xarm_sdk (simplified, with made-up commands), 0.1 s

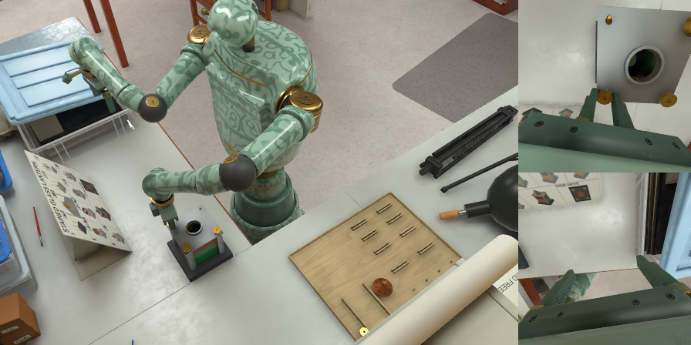R 408 -399 1122, 0 0 -100, 0 -100 0, 110. L 483 89 958, 0 0 -100, 30 95 0, 26. Base. Camera 755 878 2142, -41 -49 -77, -75 66 -2
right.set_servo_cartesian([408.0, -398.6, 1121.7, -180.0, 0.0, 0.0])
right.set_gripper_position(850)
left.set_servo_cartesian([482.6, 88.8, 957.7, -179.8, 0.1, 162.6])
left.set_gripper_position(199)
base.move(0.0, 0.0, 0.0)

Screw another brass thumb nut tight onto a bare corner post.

right.set_servo_cartesian([408.0, -398.4, 1121.7, -180.0, 0.0, 0.0])
left.set_servo_cartesian([483.8, 89.8, 958.2, -179.8, 0.1, 170.6])
left.set_gripper_position(292)
